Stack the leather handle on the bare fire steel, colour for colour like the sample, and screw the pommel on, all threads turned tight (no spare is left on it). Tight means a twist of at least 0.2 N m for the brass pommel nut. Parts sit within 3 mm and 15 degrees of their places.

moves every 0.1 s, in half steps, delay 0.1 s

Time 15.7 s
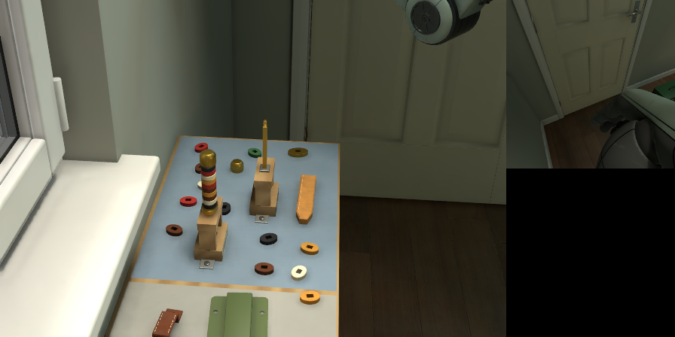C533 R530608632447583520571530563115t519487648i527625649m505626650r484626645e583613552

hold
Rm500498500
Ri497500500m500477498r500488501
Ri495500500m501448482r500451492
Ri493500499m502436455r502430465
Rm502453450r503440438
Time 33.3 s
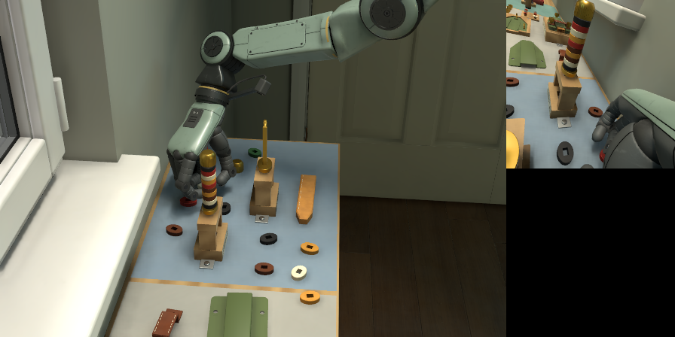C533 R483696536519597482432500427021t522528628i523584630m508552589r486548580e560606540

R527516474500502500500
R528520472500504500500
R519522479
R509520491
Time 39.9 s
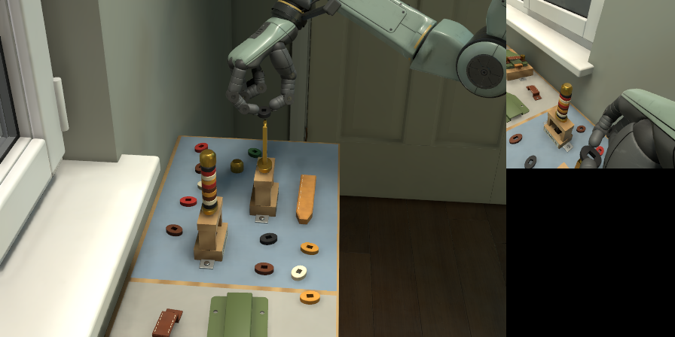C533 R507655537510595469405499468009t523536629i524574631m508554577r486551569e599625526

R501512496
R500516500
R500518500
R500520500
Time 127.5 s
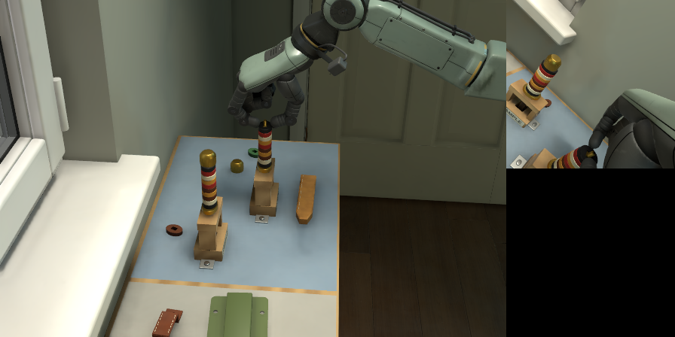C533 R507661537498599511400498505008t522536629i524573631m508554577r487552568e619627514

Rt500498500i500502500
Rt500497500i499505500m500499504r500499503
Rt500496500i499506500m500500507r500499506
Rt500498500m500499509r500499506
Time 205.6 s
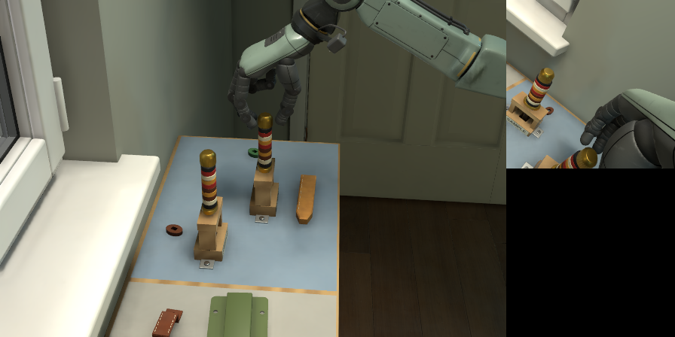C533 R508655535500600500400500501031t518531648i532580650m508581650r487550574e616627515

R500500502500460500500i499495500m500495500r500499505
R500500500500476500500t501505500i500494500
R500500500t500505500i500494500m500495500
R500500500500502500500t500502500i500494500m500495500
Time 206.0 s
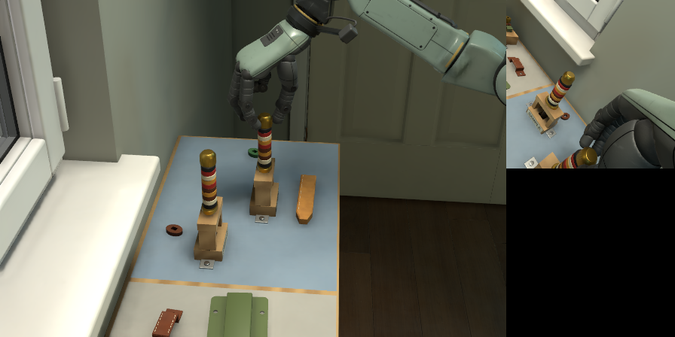C533 R508655536500600500403500476021t519536649i531576650m508576650r487548580e611627517

R500500500500504500500i500499500m500499500
R500500500500506498500t502516495i499493497m500494497r500500498
R500500500500510498500t504530489i498487495m499489494r500500496
R500500500500518500500t505538484i497482493m499484492
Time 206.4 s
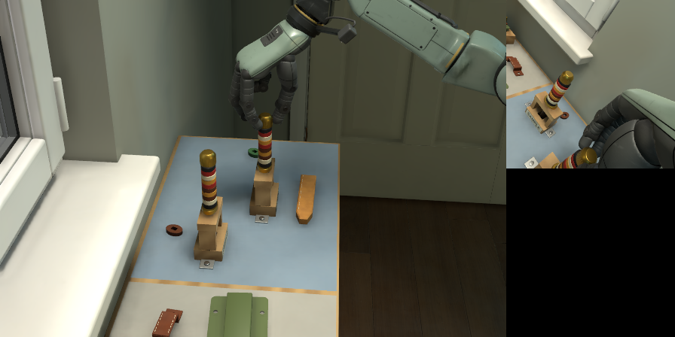C533 R508655536501600500402501479017t519538649i531573650m508575650r487548579e611627517

R500498500500528502500m499484492r500500496
R500498498500534502500i496481493m500483492r500500497
R498498500500538500500r500500497
R498496500500538500500r500500497
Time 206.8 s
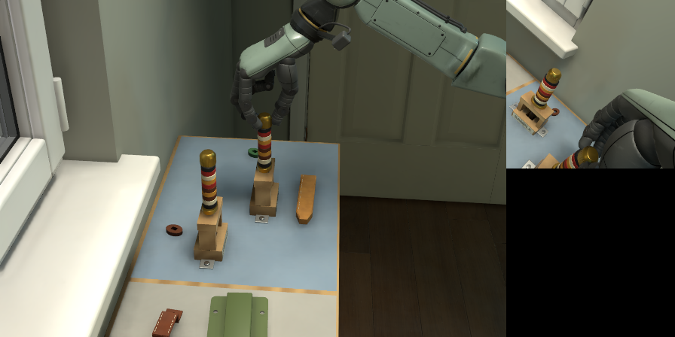C533 R508656535500600499400500501014t516540648i531572650m508574649r487549574e615627516

R500496500502538500500
R500498500502538500500t512535485i497484494r500501497
R500498502502540502500
R501496504500538502500t516535485i497486494m498480491r500501497
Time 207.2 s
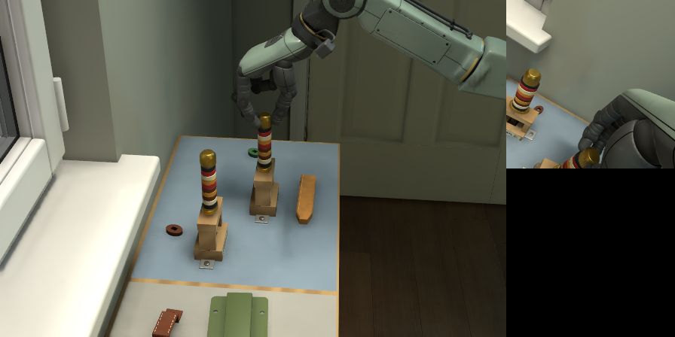C533 R508656535501600500404501529013t511540647i531569649m509576650r487549571e617627515

R501496504500536500500
R501496504502528500500t518535485m498479490r500501498
Rt520535485r500502499
hold
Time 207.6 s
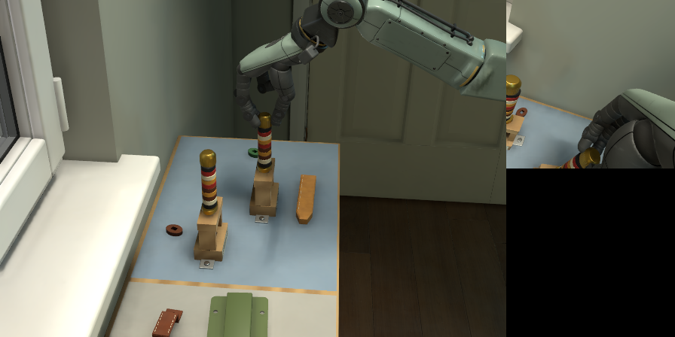C533 R507655535500600500413500549012t509541647i531568648m508576650r487550568e617627515

Rt523535485m499478490
R500500502500500500500
hold
R503498504t504532486i498489496m498476489
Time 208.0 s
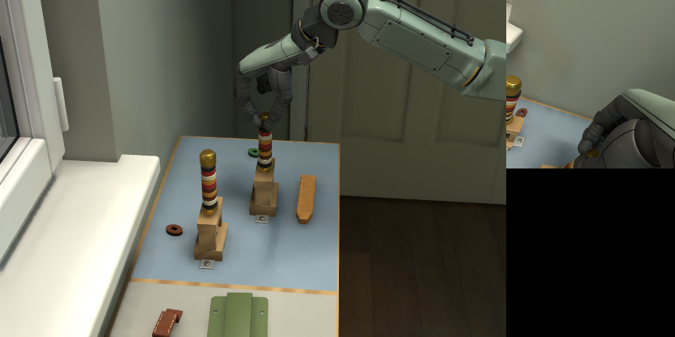C533 R507656534499600500413499549000t531550645i530564647m508574649r487552568e617627515

Rt492522489i498487495m499483492
R510498499
Rt493521490i497484494m500485493
Rt496520490
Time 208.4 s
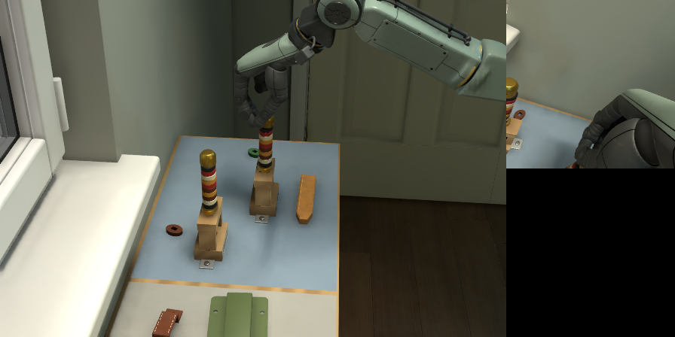C533 R506656535499600500413499549000t531556644i530568648m508570649r487552568e616627515

R512498500t495514493i498488496m499487494r500500501
R512498502t492497499i499499499m500497497r500498505
R512498502499496496500t489480504i500510502m500507500r499500508
R510498503499492496500t488474504i501514502m500510500r500498510
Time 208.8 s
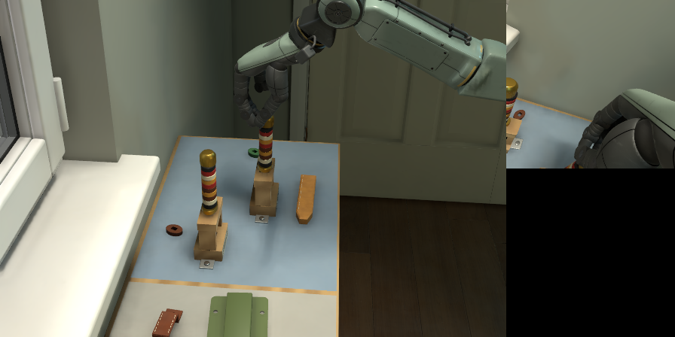C533 R506655535499600500413499549000t531555643i530569649m508571649r487550571e616627515

R511500505500478498500t487472505i501512501m500509500r500498508
R509504507500456500500t486479502i500505500m500505500
R503502504500442500500t495497501i500497500m500499500r500499501
R500502500500454500500t500506500i500495500m500496500
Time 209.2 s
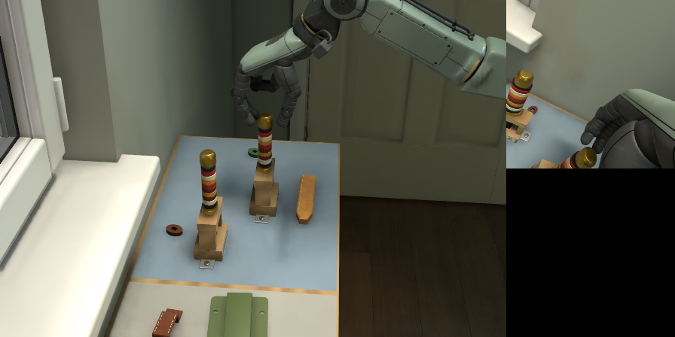C533 R508655536500600500404500527036t517526648i531582650m508581649r487548580e617627515

R498500498500476500500t502507500i500494500
R500500498500490500500t502506500i500494500m500496500
R502500500500498500500i500494499m500496500
R502500502500504500500t501503500i500493499m500496500
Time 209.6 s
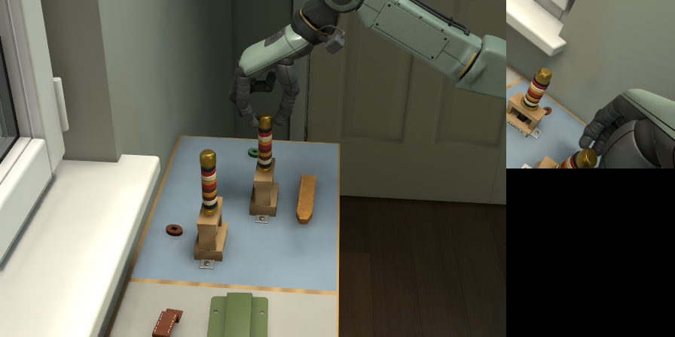C533 R508655535500600500401500510023t519534648i531574651m508576649r487548580e616627515

Rt501504500i499498499m500496500
R500500500500506500500t501499500m500499500
R500500498500510500500t501511497i498494498m500496498r500500499
R500500500500520500500t502523493i498488496m500491495r500500496
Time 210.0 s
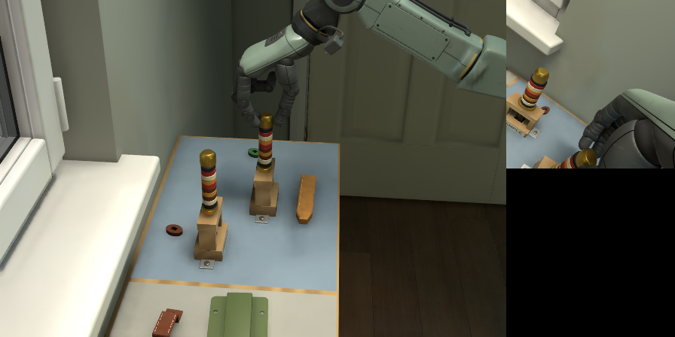C533 R508655536500600500401500515020t519534649i531573650m508574650r487548580e616627515

R500498500500530500500t503526492i498487496m500489495
R500498500500536500500t504527491i498486495m499489495r500500496
R500498500500538500500t505529489i497485494m499486494r500500497
R500498500500538500500t505524492i498488496m499488495r500500497
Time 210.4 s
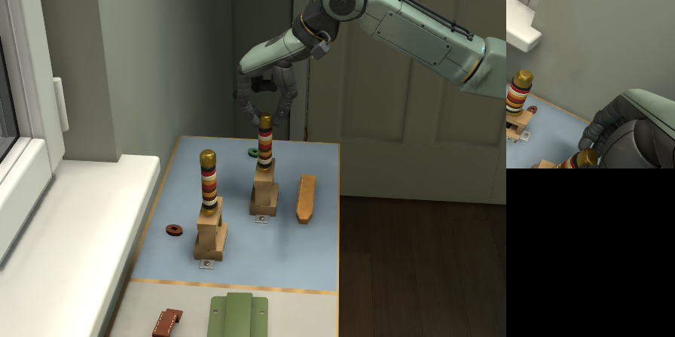C533 R508655536500600500407500537016t517537648i531570649m508573649r487548575e617627515

R500498500500538500500t507525491r500501497
R500498500500538500500t509528490i498487495m499485493r500501497
R500498500500538500500t511532487i497486494m499483492r500501497
R500498500500538500500t512533487i496485494m499482491r500501497
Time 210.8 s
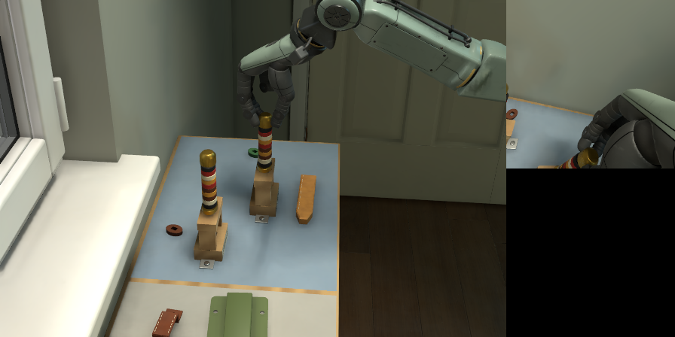C533 R508655535500600500421500562014t514538647i532569649m508574649r487549571e616627515

R500498500500534500500t511528490i496487495m499484493r500501497
R500498500500522498500t511524492i497489496m499486494r500501498
R500496500500510498500t512528490i497487495m499484493r500502498
Rt512531488i497485494m499482491
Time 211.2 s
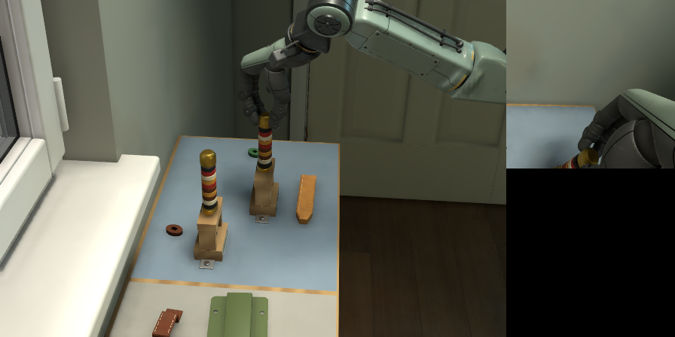C533 R507655535500600500436500577015t515538648i531570650m507574650r487550568e612627515

R502498500t511533486i496484493
Rm500481491
hold
R500498500500498500500t506520493i498490496m501488495
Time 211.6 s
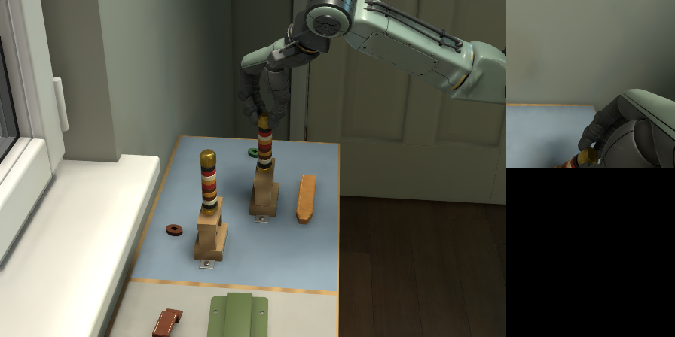C533 R508655535500600500436500577015t517538647i531570650m507574650r486552567e611627515

R500498500500496500500t500503499i500498499m500498499
R500498500500490500500t499499500i500499500m499500500
R500498500500482500500i499500500m499501500
R502498500498470500500t499500500i499500500m500501500
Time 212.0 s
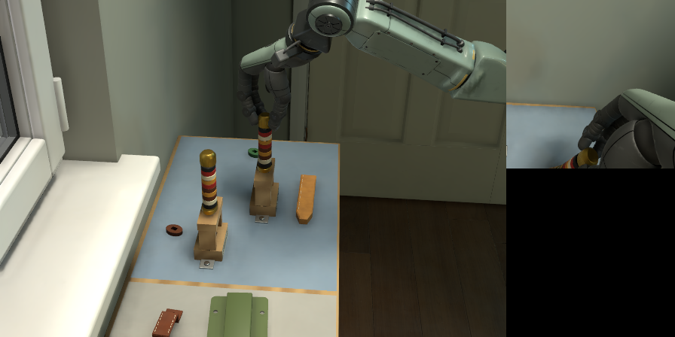C533 R508655535500600500431500573018t517536648i532572650m506575650r486552567e612627515

R502500500498454500500t499500500i500501500m500502500
R502500502500444500500t499497499i501503499m500504499
R502500502500440500500t501495500i500508499m501505500r500498505
R500500502500438500500t502495500i500509499m501503500r500498506
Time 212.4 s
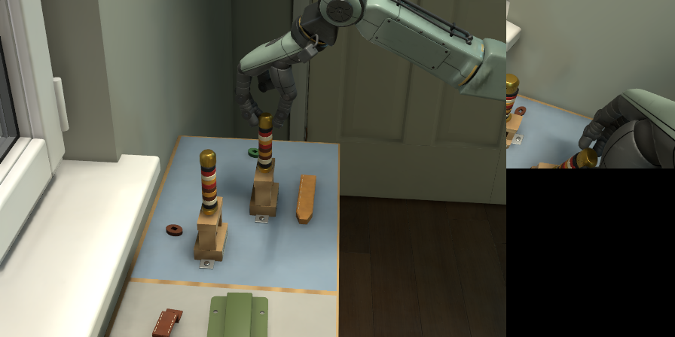C533 R508655535501600500410501544023t516534648i532574650m506578649r486552567e616627515

R500500502498438500500t502499501i499506500m502501500r500499506
R500500502498440500500t502501501i500501501m501500500r500499507
R500500502500442502500t501501501i500501501m501499500r500498507
R500500502500450502500t501504500i500497500m500496500
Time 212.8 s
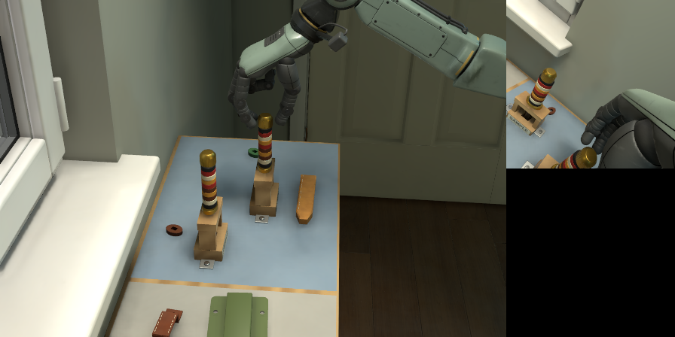C533 R508655536501600500400501498030t519532649i531581650m508580650r487549576e615627515

R500500500500464500500t500505500i500495500m500495500
R498498500500482498500t500505500m500495500r500500501
R500500500t500504500i500495500m500495500
R500502500500502500500t500499500i500495500m500495500
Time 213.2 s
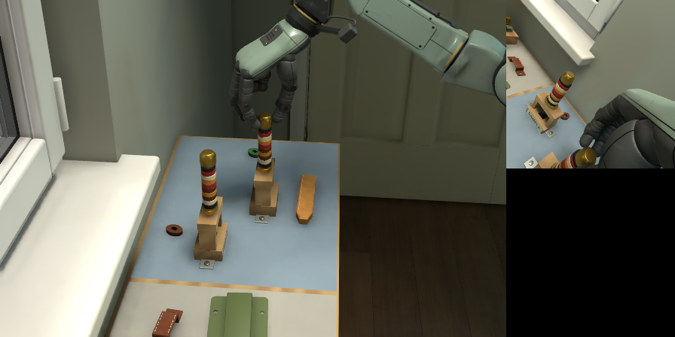C533 R508655536500600500403500476021t519536649i531577650m508575650r487548580e611627517

R502502500500504500500t500499500i500495500m500501500
R502500500500508500500t500502500i499500500m500499500
R500500500500512500500t502516496i499496498m500494497r500500498
R500500500500520500500t503527491i498490496m499488495r500500496
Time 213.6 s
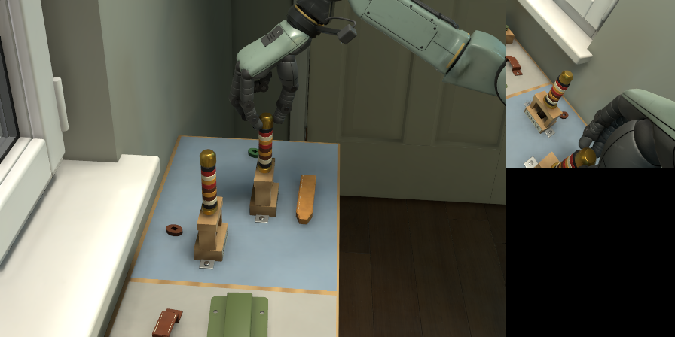C533 R508655536500600500402500480020t519535649i531574650m508574650r487548580e611627517

R500500500500530500500t503528490i498487495m499487494
R500498498500536500500i498487496m499486494r500500496
R500498498500538500500t505525491r500500497
R500498500500538500500r500500497
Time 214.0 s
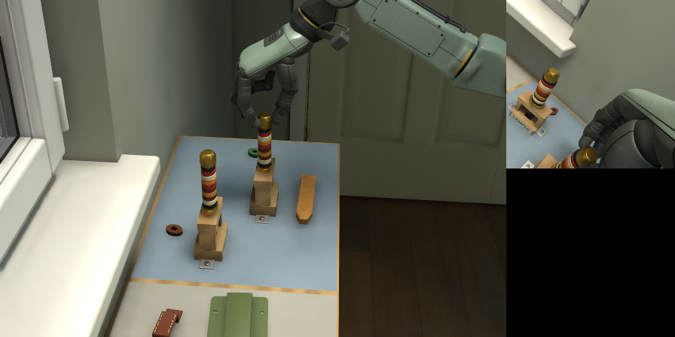C533 R508655536501600500400501503015t516539648i531573650m507573650r487548575e614627516

R500498500500538502500t507526491i497487496m500485494r500501497
R500498498500538502500t509526491r500501497
R500498498500538500500t511529489i497487495m499483492r500501497
R500498500502538500500t513533487i496485494m499481491r500501497
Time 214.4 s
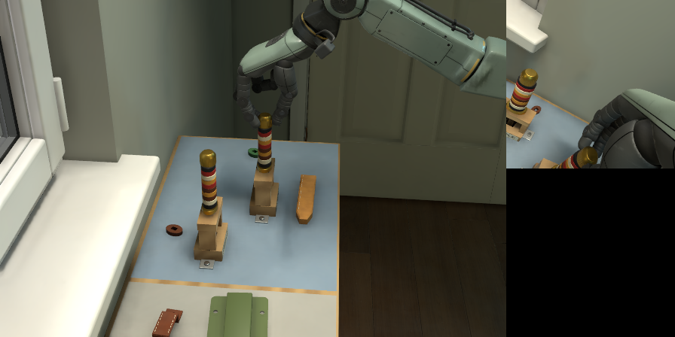C533 R508655535500600499405500532014t514539648i532572650m508573650r487549571e617627515

R498496500502534500500
R500496500500522500500t511526491i497488495m500485493r500501498
Rr500501498
Rt511530488i497486494m499483491r500502499
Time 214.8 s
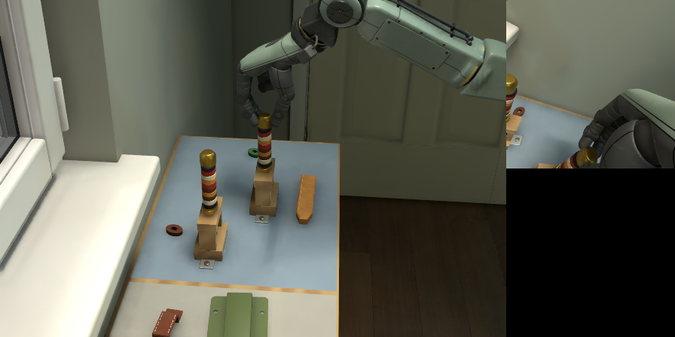C533 R508655536500600500414500550015t516539648i531572650m508573650r487550568e617627515

Rt511534486i497484494m498481491
Rt510535485i497483493m498480490
hold
R500496498i496483493m500481490
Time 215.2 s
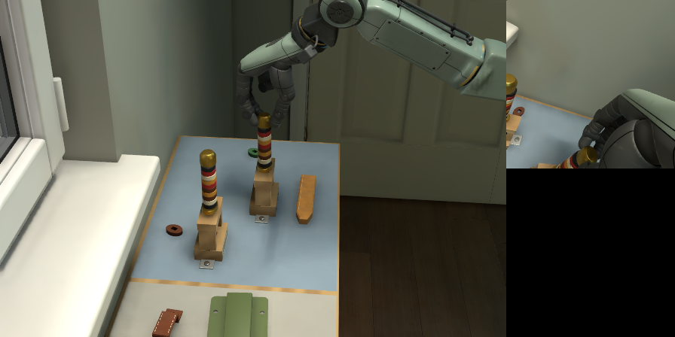C533 R508655536500600500413500550014t517539648i532572649m506573650r487552567e617627515

hold
hold
Rt509528490i497486495m500484493
R500496498500498500500t503511497i499494498m500494497
R500496498500494500500t500499500i501500500m500501500
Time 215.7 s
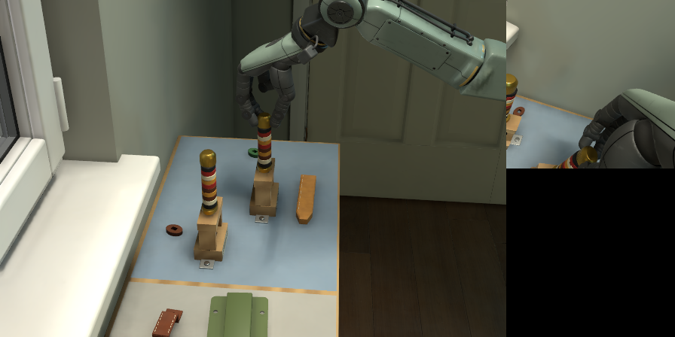C533 R508655535500600500413500550014t517539648i531573650m506573650r487552567e617627515

R500496500498488500500i500501500
R500496502498468500500t500499500m500501500
R502498502500448500500i499500500m500501500
R502500502500446500500t503511498i498495499m502495498r500496511
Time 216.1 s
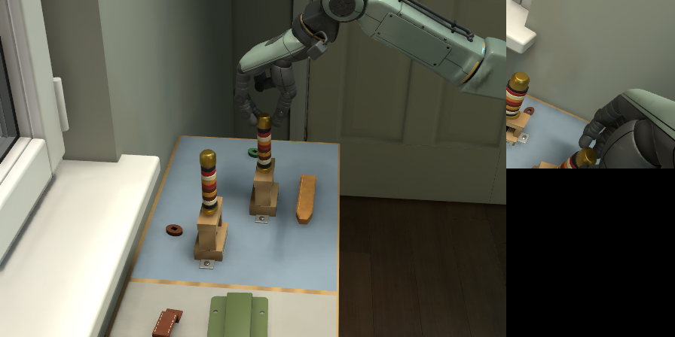C533 R508655535500600500406500533019t517536648i531575650m506575650r487552567e617627515

R500500502500464500500t504525492i498488496m501488494r500497509
R500500500500484500500t505536485i497481493m500482491r500499503
Rr500500497
R500500500500502500500t502527490i497486495m500487494r500500497
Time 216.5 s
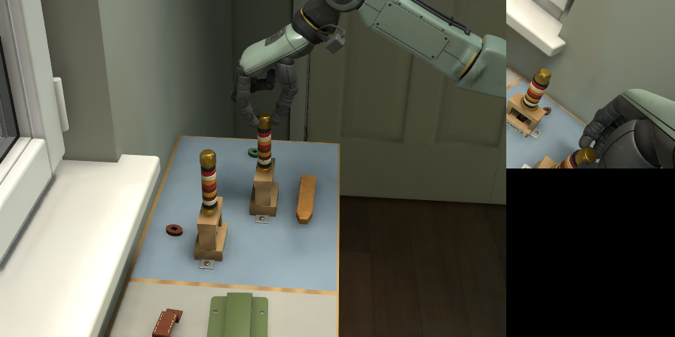C533 R508655535500600500401500510015t519540648i531574650m507573649r487549574e616627515

R500500500t502524491m501488495r500501497
R500500500500504498500r500501497
R500500500500508500500t502524491r500501497
R500500498500516500500i498487496r500501497
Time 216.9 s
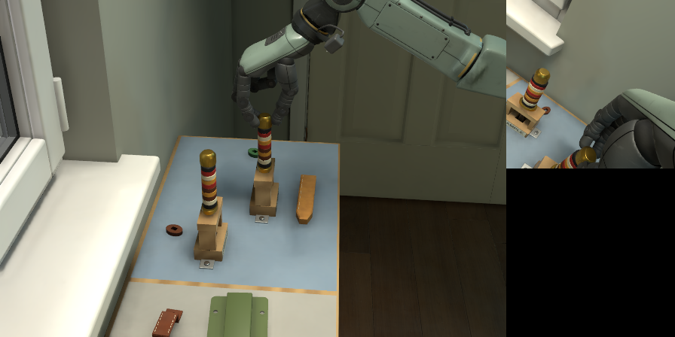C533 R508655536500600500401500513016t519539648i531574650m508573650r487550570e616627515

R500500498500526500500
R500500500500534500500
R500500500500536500500
R500500500500538500500
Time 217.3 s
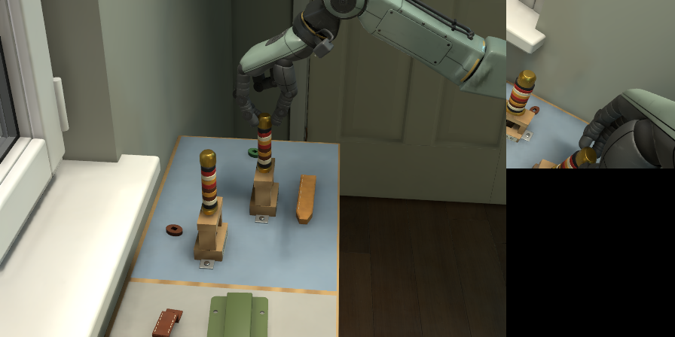C533 R508655535500600500406500534016t516539648i531574650m508574650r487551568e617627515

R500500500500538500500t505527491m499485494r500501499
R500500500502538498500t508530488i498487495m499483492
R500500500502538498500t510533487i497486495m499481492
R500498500500538500500t512534486i497485495m499480491
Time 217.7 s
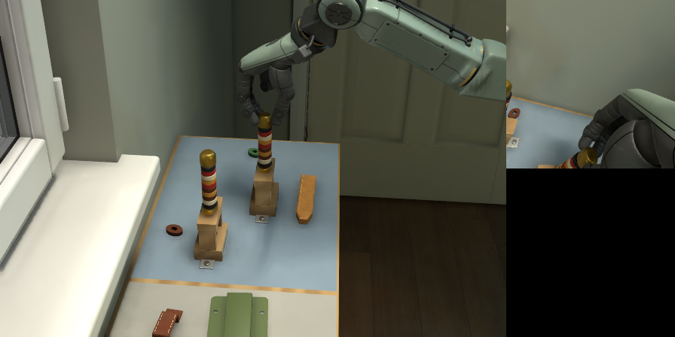C533 R508655535500600500419500559014t512540647i532571649m508575650r487552567e616627515

R500498500500536500500t513534486i497487495
R500498500500530500500t515534486i497487495
R500498500500516498500
hold
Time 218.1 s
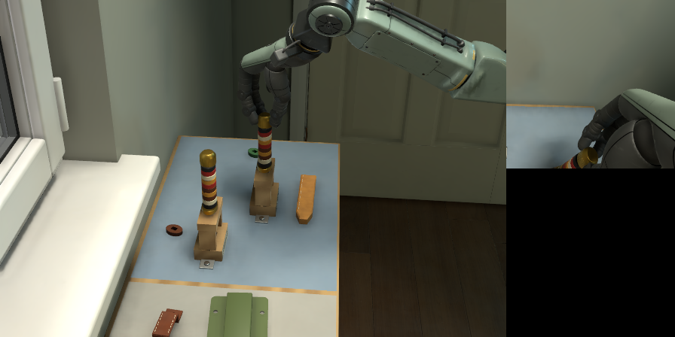C533 R508655535500600500435500576013t512541647i532571649m506575650r487552567e612627515

hold
R502498500500500500500
Rt511529489i496487495m500484492
R500498500500498500500t505513496i498494498m500493497
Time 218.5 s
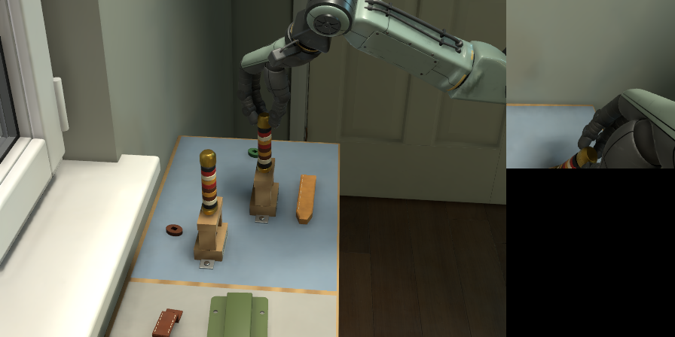C533 R508655535500600500436500577013t514541647i532572650m506574650r487552567e611627515

R500498500500494500500t499500500i500499500m501500500
R500498500500486500500t500499500i501500500m501501500
R500500502500478500500i500501500m500501500
R500500502500462500500t500500499
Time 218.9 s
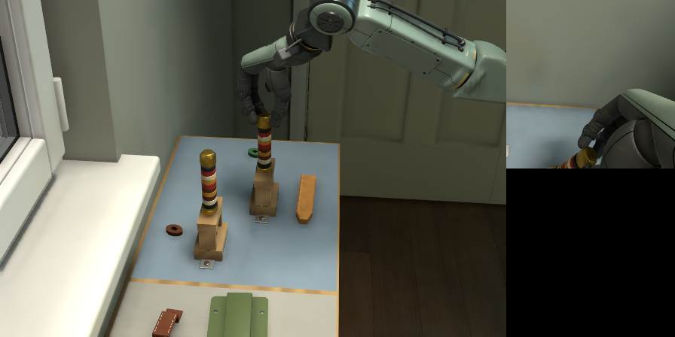C533 R508655535500600500430500571018t513538648i533574650m507576651r487552567e613627515

R500500500500446500500t500499500i499502500m500502500
R502500500500438500500t501495500i499506500m500506500r500499502
R502500502500438500500t504494501m501506500r500497507
R500500502498438500500t505495501i499504500m501503500r500497508
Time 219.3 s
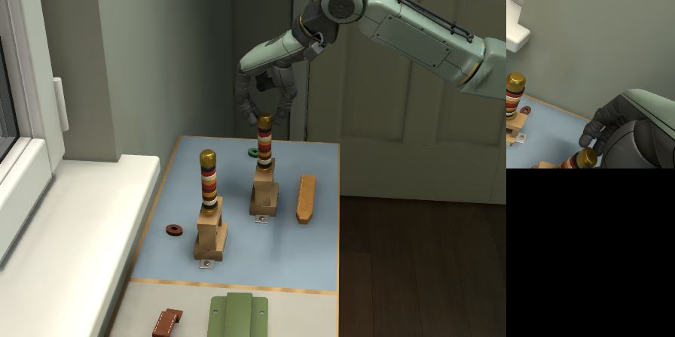C533 R508655535501600500407501537025t514535648i532578650m506580650r487551568e617627515

R500500500498438500500t504498501m502499500r500498508
R500500502500440500500t502500500m501498499r500499506
R500500502500446500500t502505500i500496500m501496499r500500505
R500500502500458500500t501506500i500495500m500494500
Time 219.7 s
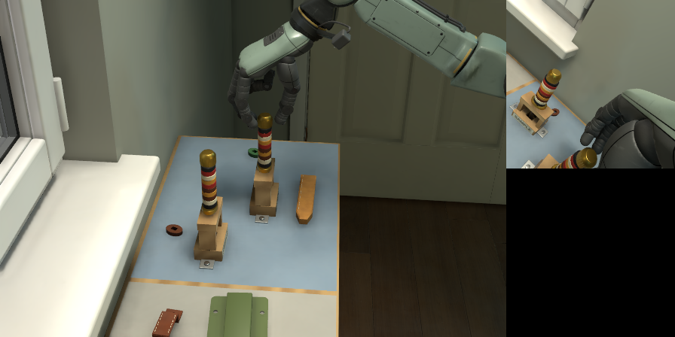C533 R508655535500600500400500492029t518532649i531580650m508580650r487548578e614627516

R500500500500474500500i500495500m500495500
Rt500504500i500495500m500495500
R500500500498502500500t500499500i500495500m500499500
Ri500494500
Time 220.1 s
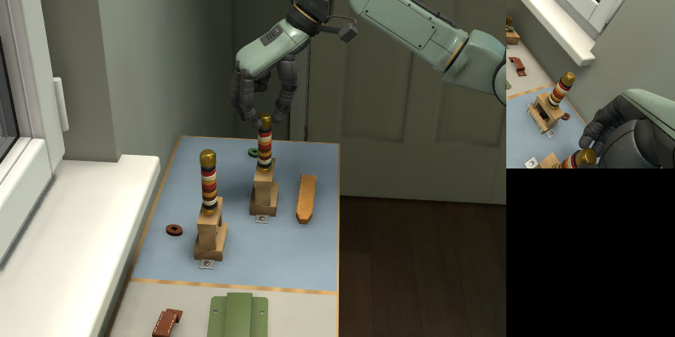C533 R508655535500600500403500476020t519536649i531574650m508575650r487549580e611627517

R500500500500506500500t501514496i499494498m500493497r500500498
R500502500500510500500t503529491i498490496m499487495r500500496
R500500500500518500500t503529490i497490496m499488495
R502500500500528500500i497488496m499487495r500500496
